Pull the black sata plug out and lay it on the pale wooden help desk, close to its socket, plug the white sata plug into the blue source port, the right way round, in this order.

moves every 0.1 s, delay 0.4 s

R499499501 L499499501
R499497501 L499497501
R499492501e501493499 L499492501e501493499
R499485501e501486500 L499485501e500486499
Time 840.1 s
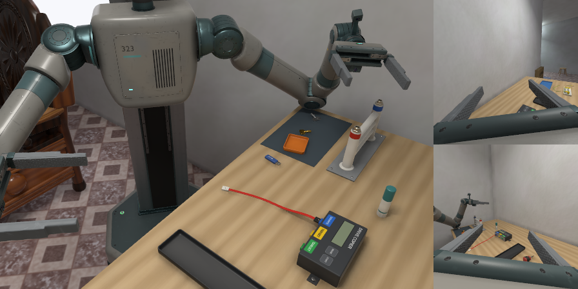C536 R444602361598507516515514402128e354644417 L594594440501507400400493498128e591660554

R499478501e501478500 L499477501e500478500
R499472501e501473499 L499471502e502472499
R499468501e501471498 L499467501e504469498
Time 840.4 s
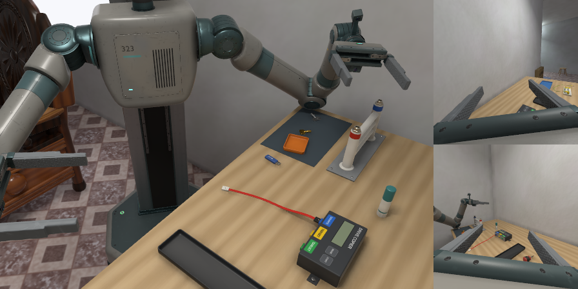C536 R444602361598507516515515402128e354644417 L594594440501507400400493498128e591660554

R499469501e501472498 L499469501e503470498
R499472501e501473499 L499472501e502473499
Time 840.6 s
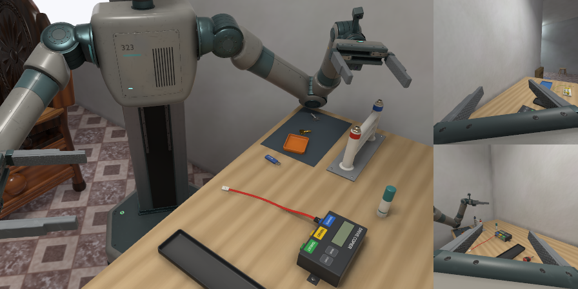C536 R444601361598507516515515402128e354642417 L594592440501507400400493498128e591658553

R499474501e501475499 L499474501e500475500
R498474501e501475500 L498474501e500475500
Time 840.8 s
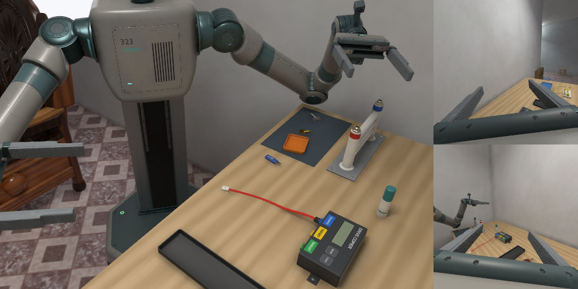C536 R444595361598507516515515402128e354637417 L594587440501507400400493498128e591653553

R498474501e501475500 L498474501e500474500
R499475501e501475500 L499474501e500475500
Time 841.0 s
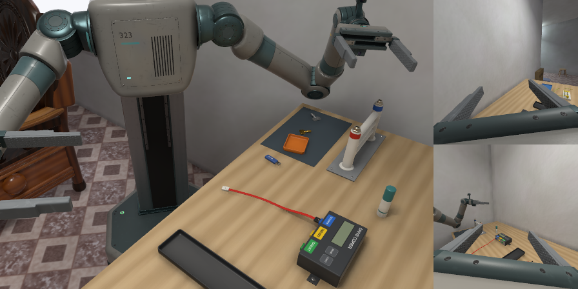C536 R444590361598507516515515402128e354632417 L594581440501507400400493498128e592647553

R499474501e501475499 L499474501e500475499
R499474501e501475499 L499474501e500475499
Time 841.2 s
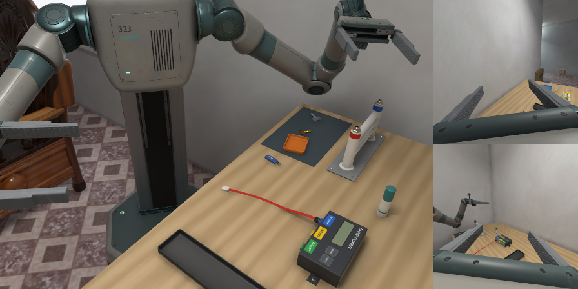C536 R444585361598507516515515402128e354628417 L594576440501507400400493498128e592643553

R499474501e501475499 L499474501e500475499
R499475501e501475500 L499474501e500475500
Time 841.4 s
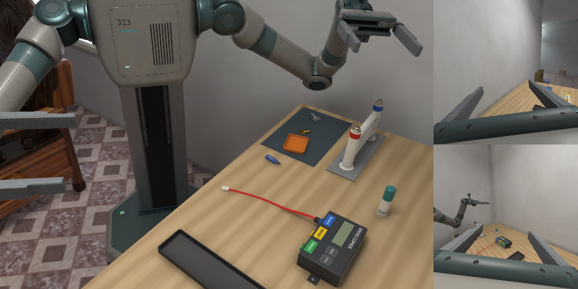C536 R444581361598507516515515402128e354623417 L594572440501507400400493498128e592638553

R499477501e501476500 L499476502e498477500
R499481501e501480501 L499481502e496481501
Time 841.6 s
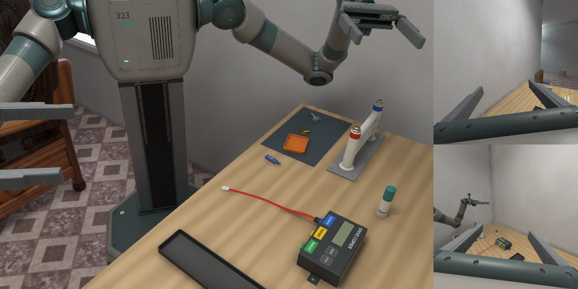C536 R444577361598507516515515402128e354619417 L594569440501507400400493498128e592634553

Re501487501 Le497489501
R499495502 L498495501
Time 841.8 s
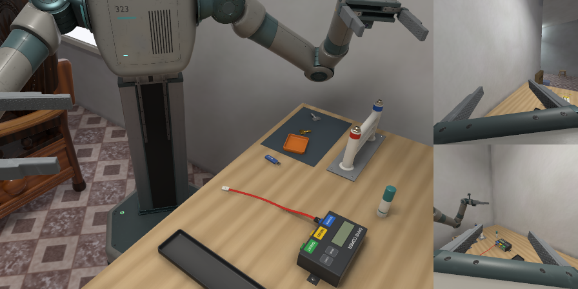C536 R444572361598507516515515402128e354614417 L594563440501507400400493498128e592630553

hold
hold
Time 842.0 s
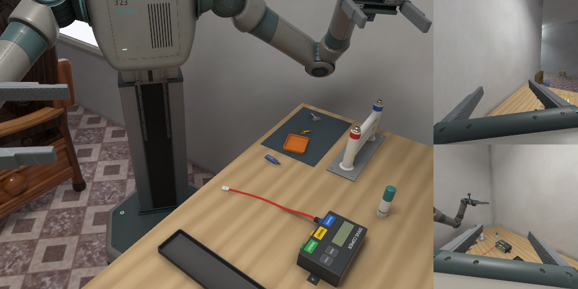C536 R444569361598507516515515402128e354610417 L594560440501507400400493498128e592625553

hold
L506506496502497501490
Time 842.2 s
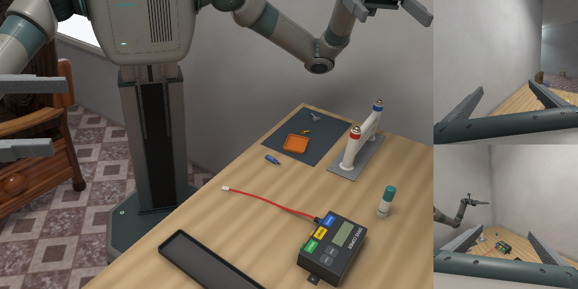C536 R444565361598507516515514402128e354607417 L594556441501507400400493498128e591623554

L513515489505493503479
L520527482509489506500
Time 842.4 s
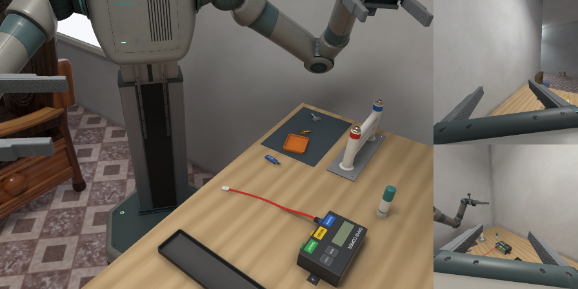C536 R444565361598507516515515402128e354607417 L594556440501507400400493498128e591623554

L523534478512487507489
L524541476513485508500
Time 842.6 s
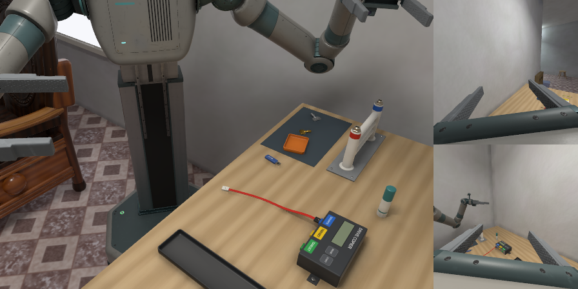C536 R444565361598507516515515402128e354607417 L594556440501507400400493498128e591623554

L522546475514484508490
L517550475514484508500
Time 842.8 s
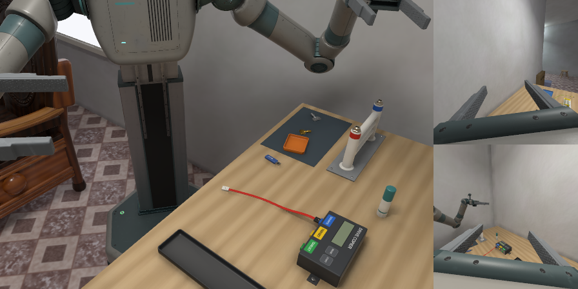C536 R444565361598507516515515402128e354607417 L596559439504510401401491495107e591622553

R498499501 L512553476515484509489
L506556476515484509500e513485477
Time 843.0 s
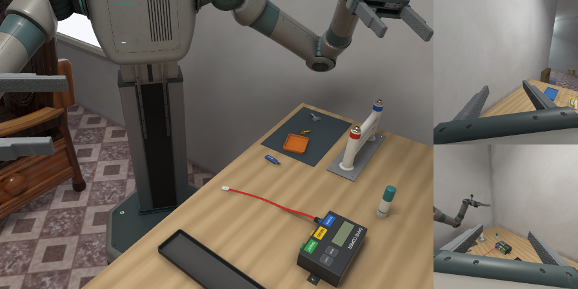C536 R444565361598507516515515402128e354607417 L600565434511517402402488487096e592620552

L500558477515484508490
L492559479514485507500
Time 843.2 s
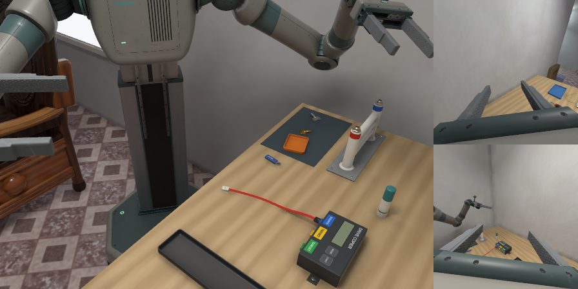C536 R444565361598507516515515402128e354607417 L604573430519526405404484476086e594618550

L486560481514485507489
L479559483513486507500
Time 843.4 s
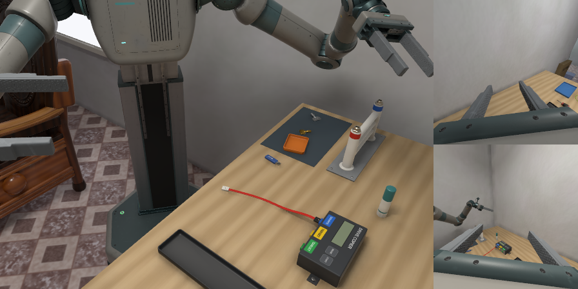C536 R444565361598507516515515402128e354607417 L606580426525533409407483468075e596616547

L473558485513487506490
L467557488512489506500
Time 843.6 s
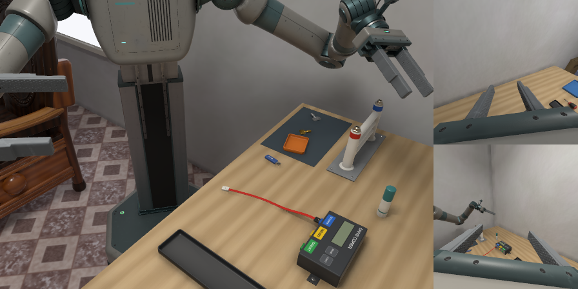C536 R444565361598507516515515402128e354607417 L607593420533545417413481455065e598614543

L463555490511490505489e481522458
L460553493510491504500e488510465
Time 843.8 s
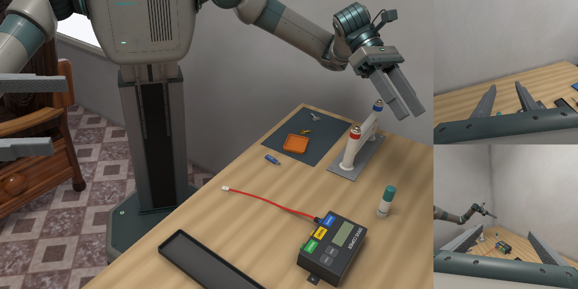C536 R444565361598507516515515402128e354607417 L606604417539553425418482445054e598614536

L458551496510492503500e495499468
L457550499509493503500e497495470
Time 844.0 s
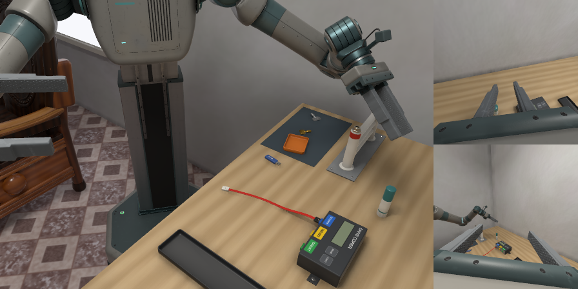C536 R444565361598507516515515402128e354607417 L603612414542559431423483439044e596618528

L456549500508494503500e496495470
L456548502507495501500e495496470
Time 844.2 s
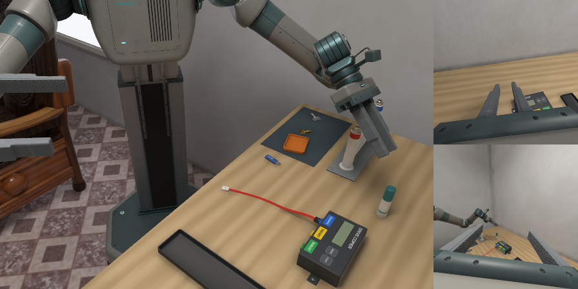C536 R444565361598507516515515402128e354607417 L595625412544567440429486431033e593623520

L456547503506496500500e493497470
L459543503505498498500e494495470
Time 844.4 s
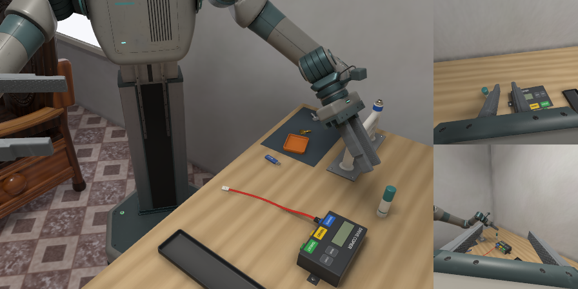C536 R444565361598507516515515402128e354607417 L588635410547571447433489427033e591623515

L464536502503500498500e497487469
L472527501502501497500e502481471
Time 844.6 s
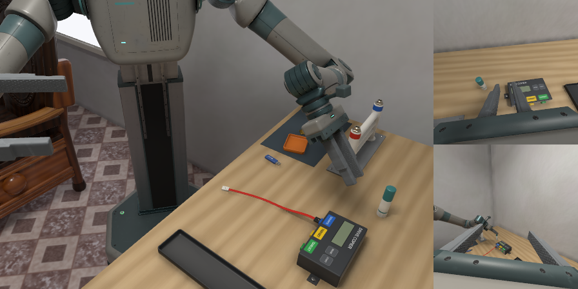C536 R444565361598507516515515402128e354607417 L580644410548574453437492423033e591622510

L481520500500501497500e504478474
L489511501500501498500e504481481
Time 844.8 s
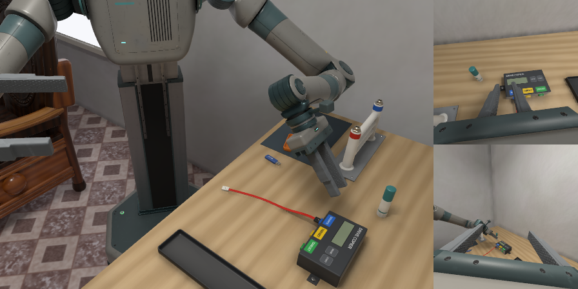C536 R444565361598507516515515402128e354607417 L572652411549576457439495421033e590621505

L495505501e504486489
Le503490493
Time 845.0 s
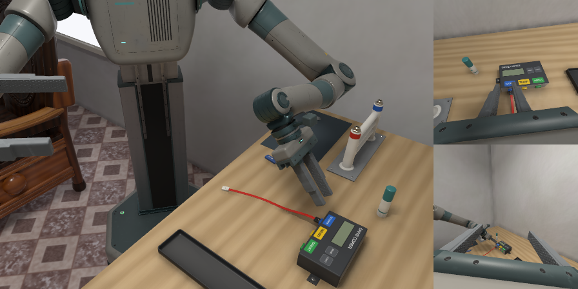C536 R444565361598507516515515402128e354607417 L565660411551575459439498421033e589620500

hold
L499499501
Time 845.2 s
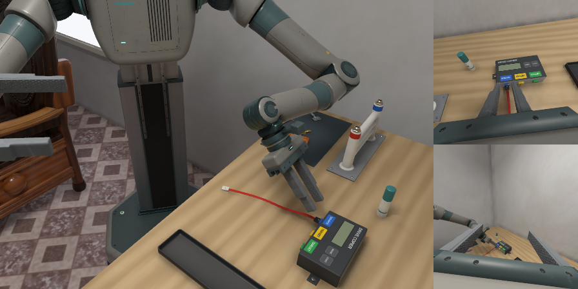C536 R444565361598507516515515402128e354607417 L562664411553574459439500421033e590616495

Le501497497
L499499501
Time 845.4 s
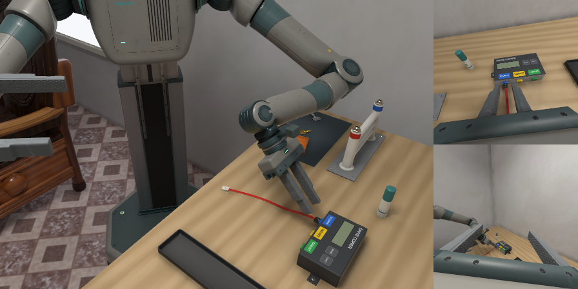C536 R444565361598507516515515402128e354607417 L561665411554574458439500421033e590613492

hold
hold
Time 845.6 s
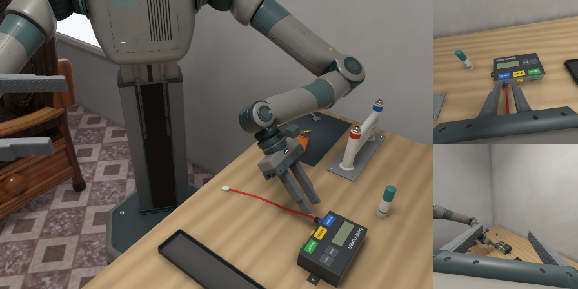C536 R444565361598507516515515402128e354607417 L560665411553574459439500421033e591612492

hold
hold
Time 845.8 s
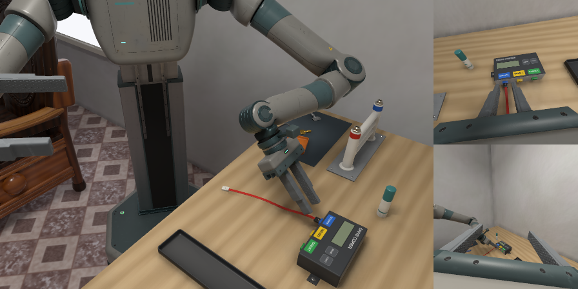C536 R444565361598507516515515402128e354607417 L560665411553574459438500421033e591612492

hold
L500498502
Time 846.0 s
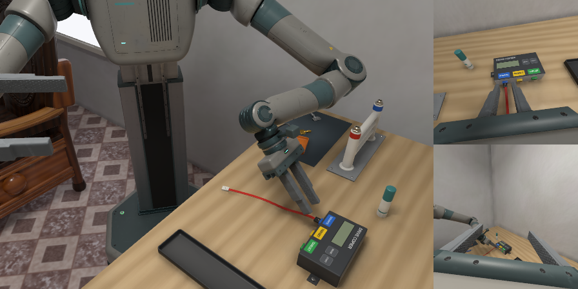C536 R444565361598507516515515402128e354607417 L560665411553574459438500421033e591611491

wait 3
L502506500500500500495e502495498
L506512499e504491498
L509515497e503493499
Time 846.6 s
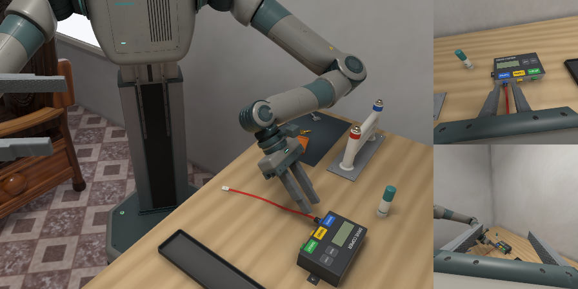C536 R444565361598507516515515402128e354607417 L560665411553574459438500421033e591611491

L510515495e502497500
L508512495e501500501
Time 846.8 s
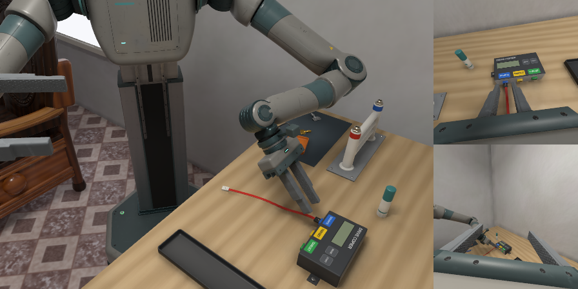C536 R444565361598507516515515402128e354607417 L560665411553574459438500421033e591611491

L506508496e500502501
L503504498
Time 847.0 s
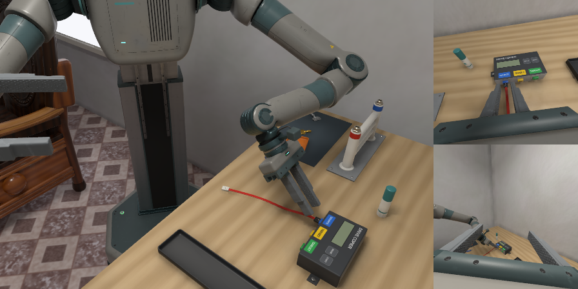C536 R444565361598507516515515402128e354607417 L561667411553574459438500421028e592610491

hold
hold
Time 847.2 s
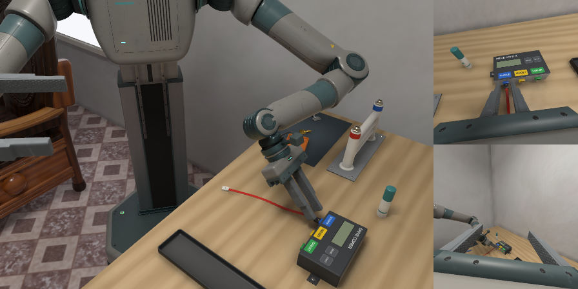C536 R444565361598507516515515402128e354607417 L563671409553574459439500421028e592609491

hold
L500499501500501500472
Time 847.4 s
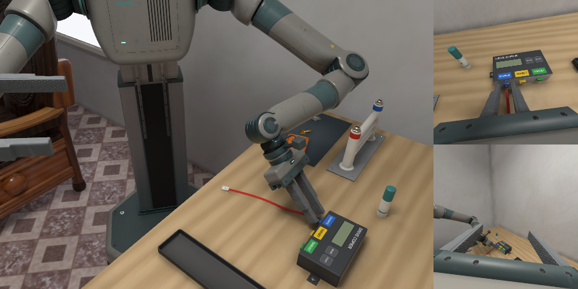C536 R444565361598507516515515402128e354607417 L564672409553574459438500421028e592609491

hold
L500499501500500500500
hold
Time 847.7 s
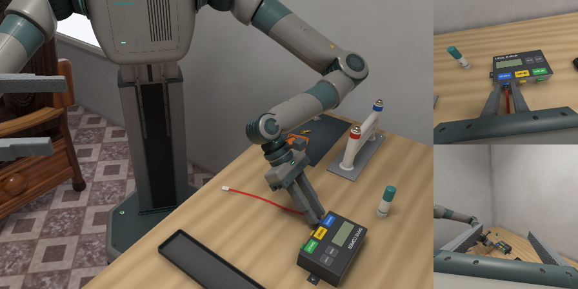C536 R444565361598507516515515402128e354607417 L565672408553574459438500421028e592609492

hold
hold
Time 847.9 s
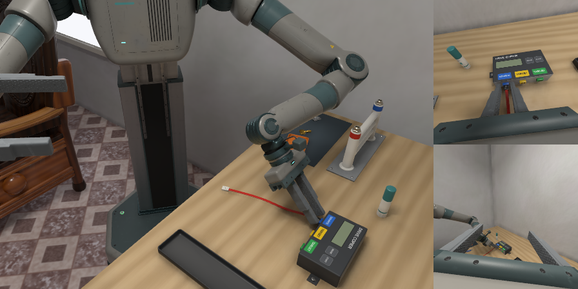C536 R444565361598507516515515402128e354607417 L564672408553574458438500421013e592609492

L498499502
L496499504
L493499506
